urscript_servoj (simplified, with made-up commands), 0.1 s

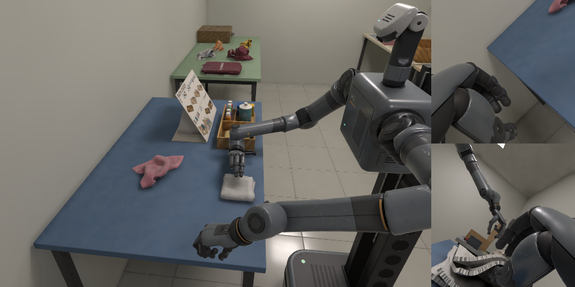R joints 22 32 -24 77 135 -73 -96, 508 -45 58, -1 85 -53, -1 53 85, 26, tips 17 26 124, 25 68 125, 6 68 124, -13 40 67. L joints 44 102 -70 116 61 -19 38, 561 399 134, 11 -3 -99, -97 21 -11, 25, tips 17 -26 123, 25 -67 124, 6 -68 124, -13 -40 67. Torso joints 659. Base. Camera 500 901 789, 9 -85 -52, -99 -11 -1
right: servoj([0.3776, 0.5665, -0.4215, 1.3380, 2.3536, -1.2696, -1.6830])
right: rq_move(187)
right: set_thumb([0.017, 0.026, 0.124])
right: set_index([0.025, 0.068, 0.125])
right: set_middle([0.006, 0.068, 0.124])
right: set_ring([-0.013, 0.040, 0.067])
left: servoj([0.7638, 1.7835, -1.2300, 2.0254, 1.0730, -0.3345, 0.6708])
left: rq_move(188)
left: set_thumb([0.017, -0.026, 0.123])
left: set_index([0.025, -0.067, 0.124])
left: set_middle([0.006, -0.068, 0.124])
left: set_ring([-0.013, -0.040, 0.067])
set_torso([0.659])
set_base([0.000, 0.000, 0.0000])

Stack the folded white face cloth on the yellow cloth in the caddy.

right: servoj([0.3735, 0.5865, -0.4198, 1.3574, 2.3491, -1.2655, -1.6676])
right: rq_move(188)
left: servoj([0.7635, 1.7841, -1.2298, 2.0265, 1.0713, -0.3346, 0.6725])
left: set_index([0.025, -0.068, 0.124])
left: set_middle([0.006, -0.068, 0.125])
